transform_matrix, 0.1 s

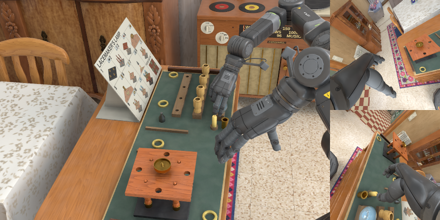R 341 -277 142, 18 -8 -98, 49 87 1, 60, tips 15 9 125, 24 84 125, 7 84 126, -10 40 66, -21 39 60. L 378 244 433, 0 0 -100, -100 0 0, 96, tips 15 12 123, 21 -106 124, 4 -106 125, -13 -107 122, -28 -104 102. Base. Camera 545 818 994, 0 -79 -61, -100 4 -6
right matrix: -0.853 0.491 0.177 0.341 0.484 0.871 -0.083 -0.277 -0.194 0.015 -0.981 0.142; gripper: 0.060; thumb: 0.015 0.009 0.125; index: 0.024 0.084 0.125; middle: 0.007 0.084 0.126; ring: -0.010 0.040 0.066; little: -0.021 0.039 0.060
left matrix: 0.001 -1.000 0.001 0.378 -1.000 -0.001 0.000 0.244 0.000 -0.001 -1.000 0.433; gripper: 0.096; thumb: 0.015 0.012 0.123; index: 0.021 -0.106 0.124; middle: 0.004 -0.106 0.125; ring: -0.013 -0.107 0.122; little: -0.028 -0.104 0.102
base: 0.000 0.000 0.000

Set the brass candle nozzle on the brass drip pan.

right matrix: -0.901 0.389 0.191 0.322 0.381 0.921 -0.080 -0.303 -0.207 0.001 -0.978 0.121; thumb: 0.015 0.008 0.125; ring: -0.010 0.040 0.065; little: -0.021 0.039 0.059
left matrix: 0.001 -1.000 0.000 0.378 -1.000 -0.001 0.000 0.244 0.000 0.000 -1.000 0.433
